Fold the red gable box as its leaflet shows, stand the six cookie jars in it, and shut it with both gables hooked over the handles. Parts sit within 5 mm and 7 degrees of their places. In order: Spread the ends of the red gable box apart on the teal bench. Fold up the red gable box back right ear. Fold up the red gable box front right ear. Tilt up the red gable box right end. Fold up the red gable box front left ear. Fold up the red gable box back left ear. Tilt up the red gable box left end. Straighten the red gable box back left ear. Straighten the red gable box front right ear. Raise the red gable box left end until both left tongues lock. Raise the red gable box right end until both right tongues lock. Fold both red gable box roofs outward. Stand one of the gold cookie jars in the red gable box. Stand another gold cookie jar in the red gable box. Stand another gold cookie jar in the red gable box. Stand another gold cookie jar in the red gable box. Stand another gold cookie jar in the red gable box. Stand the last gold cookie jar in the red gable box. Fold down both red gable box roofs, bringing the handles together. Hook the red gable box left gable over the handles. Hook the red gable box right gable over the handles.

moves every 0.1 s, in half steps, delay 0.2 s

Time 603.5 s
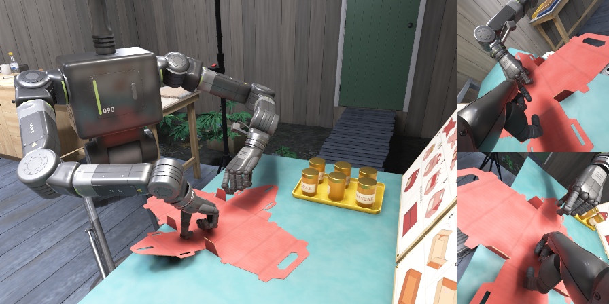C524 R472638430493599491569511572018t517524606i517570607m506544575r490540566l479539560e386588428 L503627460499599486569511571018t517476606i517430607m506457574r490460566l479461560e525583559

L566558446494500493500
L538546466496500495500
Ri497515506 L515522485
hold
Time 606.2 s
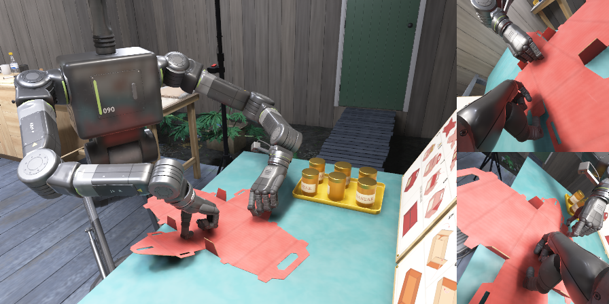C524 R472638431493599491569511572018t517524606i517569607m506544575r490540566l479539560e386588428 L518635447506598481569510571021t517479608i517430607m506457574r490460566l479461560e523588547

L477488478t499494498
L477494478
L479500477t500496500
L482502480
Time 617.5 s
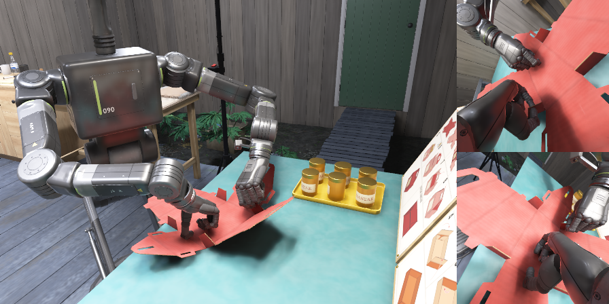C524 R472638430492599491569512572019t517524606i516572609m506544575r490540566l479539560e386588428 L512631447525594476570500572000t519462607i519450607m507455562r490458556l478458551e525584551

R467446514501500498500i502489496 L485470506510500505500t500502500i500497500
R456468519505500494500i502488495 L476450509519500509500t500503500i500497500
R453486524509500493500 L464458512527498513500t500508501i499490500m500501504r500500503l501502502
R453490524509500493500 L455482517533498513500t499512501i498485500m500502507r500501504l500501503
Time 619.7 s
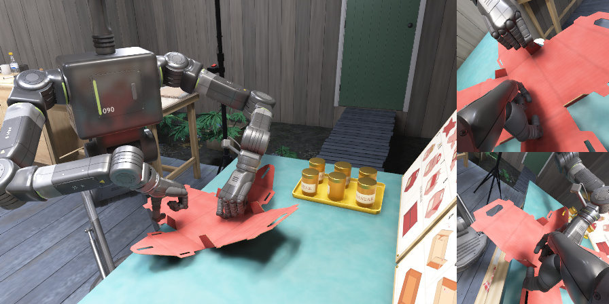C524 R454629439501600500570500572019t517524606i517571608m506544575r490540566l479539560e364591424 L497639453508599508569488571017t517477606i518433605m507457574r490460566l479461559e523586540

Li498491506
Li498490506
hold
R502506499t500501500i501495500 Li498489506
R500516500t501506500
R500524500t500502500i500495500 Li497489506
R500528500t500502500i500497500 Li497489506
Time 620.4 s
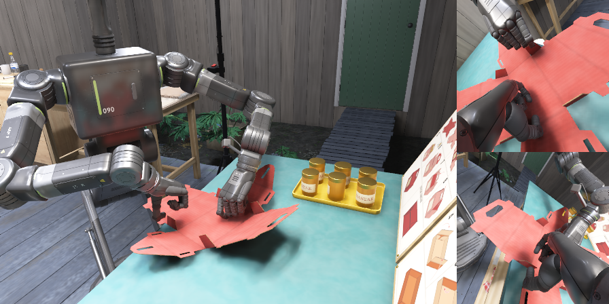C524 R454628439501600500570500572019t517524606i517570608m506544575r490540566l479539560e364591424 L497638453508599508569489571017t517477606i517432607m507457574r490460566l479461559e523586540

R500522500t500502500 L501522504505500496500i497488506
R500514500
Rt500500499i500497499m500500499
Rt500503498i501494498m500500497r500501498l500500498 Li497487506
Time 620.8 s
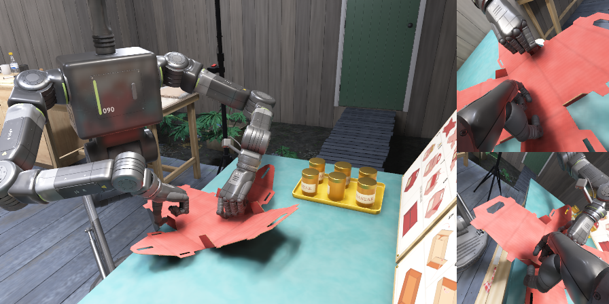C524 R454633440500600500570500572011t517528607i518565608m506544575r490540566l479539560e364593425 L497638453508599508570489571017t517477606i517432607m507457574r490460566l479461559e523586540

Rt500500499i500499500m499500500r500501500l500499500
Rt500501501i499502501m500500501r500500501 Li497486506
Ri499503501r500500501l500500501
Ri500502500
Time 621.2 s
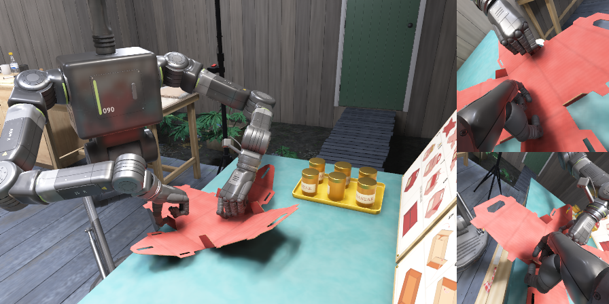C524 R454634440500600500570500572007t517530605i518561607m506544573r490541565l479539559e364593425 L497638453508599508570489571017t517477606i517431607m507457574r490460566l479461559e523586540

R501500496 L501522504
Li497486506
hold
R499500498 Li497486506
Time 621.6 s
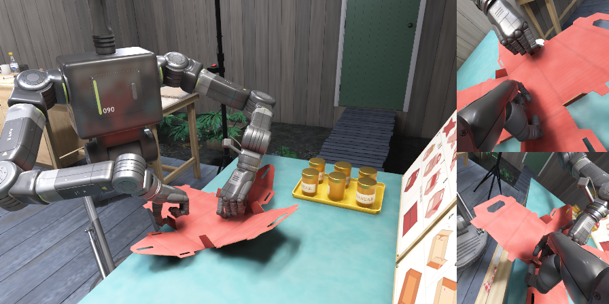C524 R454634440500600500570500572009t517530607i518564608m506544574r490541566l479539560e364593425 L497638453508599508570489571018t517477606i517431607m507457574r490460566l479461559e523586540

hold
Rt500503500i500497500
Rt500505500i500495500
hold
Ri500495500
Ri500495500 Li497485506
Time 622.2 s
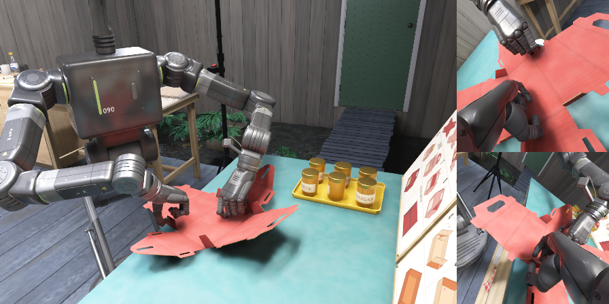C524 R454634440501600500570500572004t517534607i518561608m506544574r490541566l479539560e364593425 L497638453508599508570489571018t517477606i517431607m507457574r490460566l479461559e523585540

Rt500501500i500495500
Rt500502500i500495500
Rt500503500i500495500
Rt500503500
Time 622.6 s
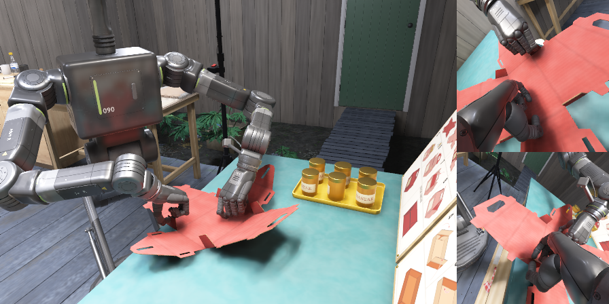C524 R454634440500600500570500572000t517536607i519556608m506544574r490541566l479539560e364593425 L497638453508599508570489571018t517477606i517430607m507457574r490460566l479461559e523585540

Rt500504500
Rt501501498i501498498
Rt501504496i501494496m500500498r500500498l500500498
Rt501507495i502491494m500500497r500500497l501500497 L501522502
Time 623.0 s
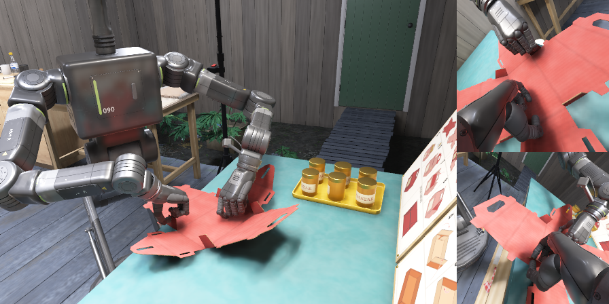C524 R454634440500600500570500572000t517539607i519552609m506544574r490541566l479539560e364593425 L497638453508599508570489571018t517477606i517430607m507457574r490460566l479461559e523585540

Rt501508496m500500497r500500497
Rt501509496i502491495m500500497r500500497l501501497
Rm500500497r500500497
Rm500500497r500500497l500500498
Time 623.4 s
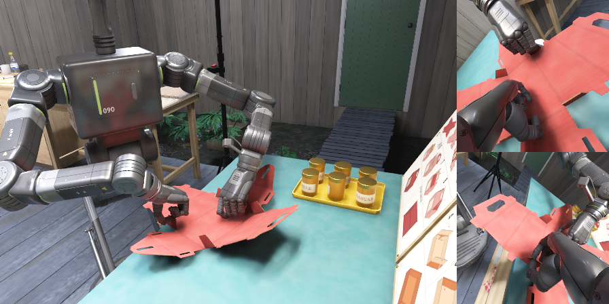C524 R455634440501600500570500572000t518538606i519551608m507544571r490540563l479539557e364593425 L497638453508599508570489571018t517477606i517430607m507457574r490460566l479461559e523585540

Rt501509495m500500497r500500497l500500498
hold
Rm500500497r500501497l500501498
R501496496
R506492492m500500497l500501498 Li497486506
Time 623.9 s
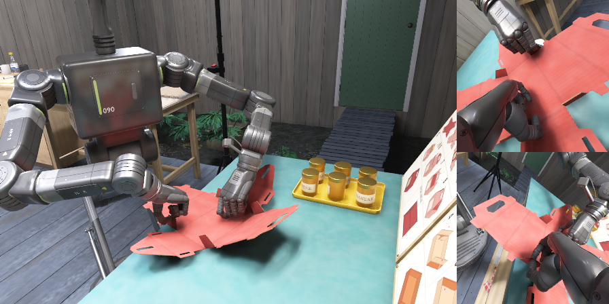C524 R455634440501600500570500572000t518539606i519551608m507544567r490540559l479540554e364593425 L497638453508599508570489571018t517477606i517430607m507457574r490460566l479461559e523585540

R513488486i502491494m500501498r499501499
R519486480
R524486474
R530490473r500501499l500501500
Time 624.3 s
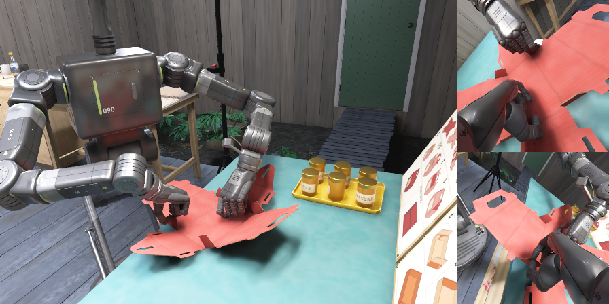C524 R455633439500600500569500572000t518539606i519551608m507544563r490541557l478541551e365592425 L497638453508599508570489571018t517477606i517430607m507457574r490460566l479461559e523585540

R530494475e532484497
R528502475
R527510478 Li497488506
R523518479500500500500
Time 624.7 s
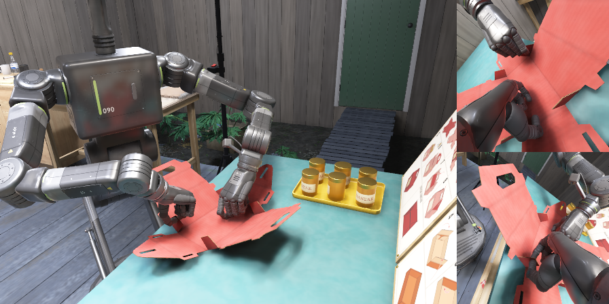C524 R460631434500600500570500572000t518538606i519551608m507545563r490543556l478542551e370590425 L498638453508599508569489571019t517477606i517429608m507457574r490460566l479461559e523585540

R519518486
hold
Li498489506
hold
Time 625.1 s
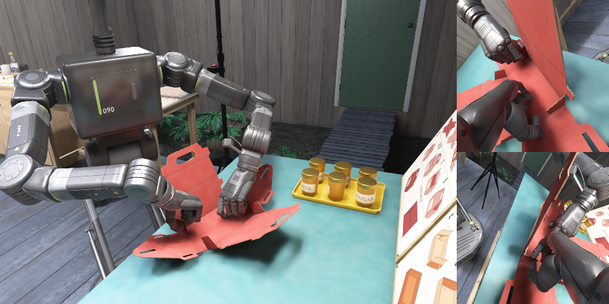C524 R464633431500600500569500572000t517538606i519551608m507545563r490543556l478542551e375589425 L498638453508599508569489571019t517477606i517429608m507457574r490460566l479461559e523585540

hold
R502508499t503514492i503487490 L498522509
R502512499t504518489i504484487 L498520509505500496500
R502520499t504519489i504483486 L498508509
R501524502 L500490508506498498500i498490505
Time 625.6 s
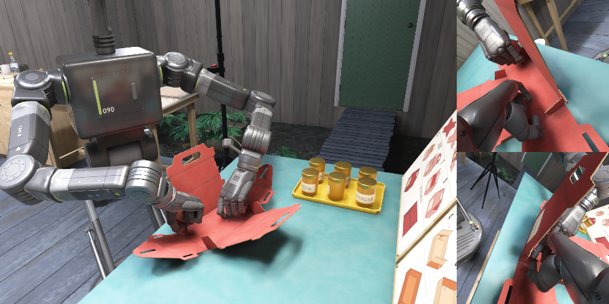C524 R465634430500600500569500572000t516538606i519551608m507545563r490543556l478542551e376589425 L498638453508599508569489571019t517477606i517429608m507457574r490460566l479461559e523585540

R499522504 L514450506506492507500i498491505
L533414499504480515500
L559404489503464530500i501504498
L573428485504450544500i502509495
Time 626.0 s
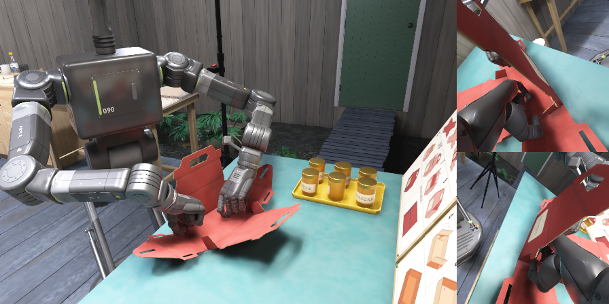C524 R465635430501600500569499572000t516538605i519551607m507545563r490543556l478542551e376590426 L498635454507599510568488572023t517477606i515421613m507457574r490460566l479461559e524584541

L580450483505444553500i502509495
L582462483503442553500
L584466482503440553500
L584472482504440551500e502500506
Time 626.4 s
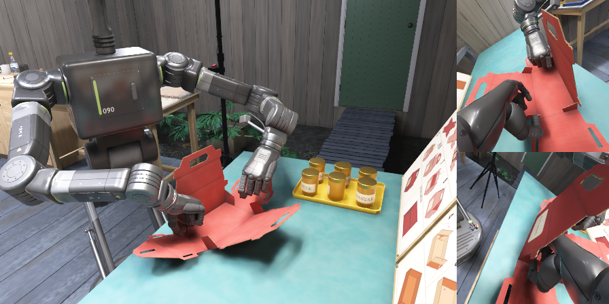C524 R465635430501600500569499572000t516538605i519551607m507545563r490543556l478542551e376590426 L509620451478597510546501589019t517477606i517428609m507457574r490460566l479461559e526581543

L592482480504444549500e498500494
L592494480504452543500
L563502486501470527500
L527502494
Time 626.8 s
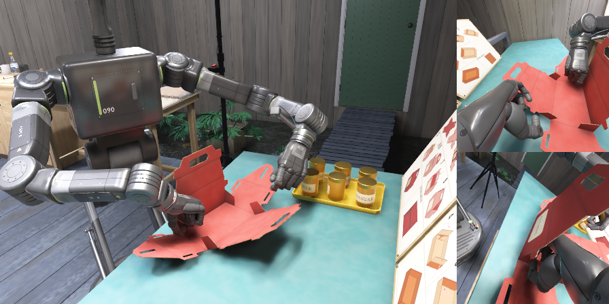C524 R465635430501600500569499572000t516538605i519550607m507545563r490543556l478542551e376590426 L525614448446584497507508599019t517477606i517430608m507457574r490460566l479461559e526581544

L502500499500498500500
hold
hold
Lt500500501i500499502m500500501
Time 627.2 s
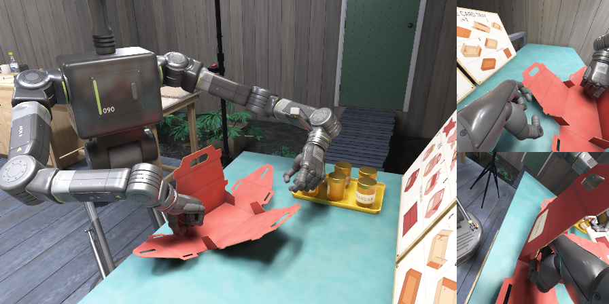C524 R465635430501600500569499572000t516538605i520550607m507545563r490543556l478542551e376590426 L533615446437577490493508599019t517477606i517430608m507457574r490460566l479461559e525581541

Lt500505508i499492510m499499512r500500503l500501501
Lt502517516i501479517m498489532r499499525l502503513
Lt501528515i503472513m498460546r496474550l499491538
Lt497529507i504479505m498441536r496448550l493458546
Lt498517501i503490500m500450516r498438527l491438528
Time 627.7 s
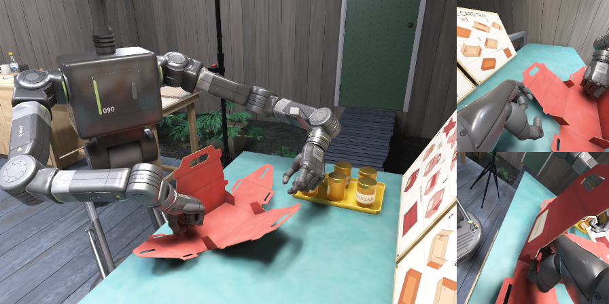C524 R465635430501600500569499572000t516538605i520550607m507545563r490543556l478542551e376590426 L533615446437577490493507599031t518483616i516419620m506456589r490461574l479463563e525581542

Lt498507499i502494499m500477501r501465506l495448504
Lt499503499m500492499r501483498l500476494
Lm500497500r500492498l501491495
Lr500494499l500495497
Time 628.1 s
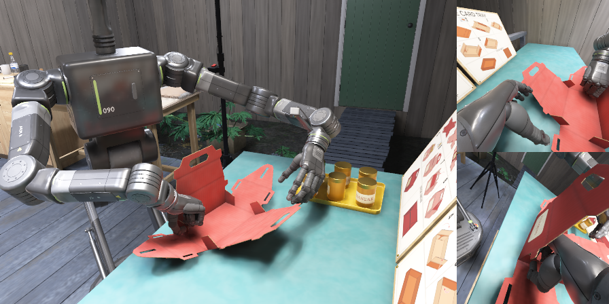C524 R465635430501600500569499572000t516538605i520550607m507545563r490543556l478542551e376590426 L533615446437577490493507599096t516510623i520396625m504397625r487401623l471405607e525581542

hold
hold
hold
hold
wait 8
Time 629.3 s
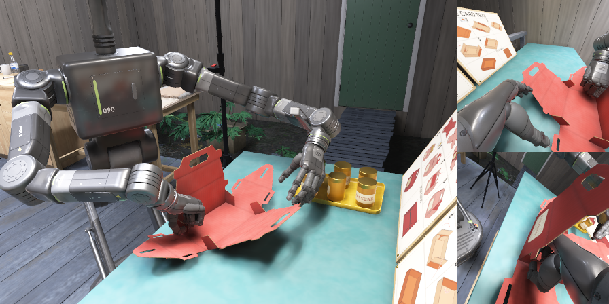C524 R465635430501600500569499572000t516538605i520550607m507545563r490543556l478542551e376590426 L533615446437577490493508599096t515512623i521395624m504394625r487393622l472397603e525581542

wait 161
L506534505500496500500t500494502i500505501m500505500r500505500l500504502
L510570507500494500500
L504592505500494500500m500505500r500504500
L489578497t500494501i500496499m500500501r500503500
L458546498500498500500t500486502i500499500m500501501r500502500
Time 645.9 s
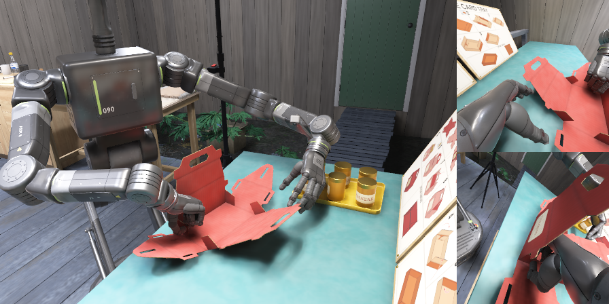C524 R465635430501600500569499572000t516538605i520550607m507545563r490543556l478542551e376590426 L534623447437577488491507599092t515507624i521403627m504398625r487398622l473403606e524584542

L434510511500496500500t500501500i500497499m500502500e505510553
L419472538500494500500t500497501
L418450561500492500500t500489501i500503501m500504500
L420440571500492500500t501478501i500507501m500505500
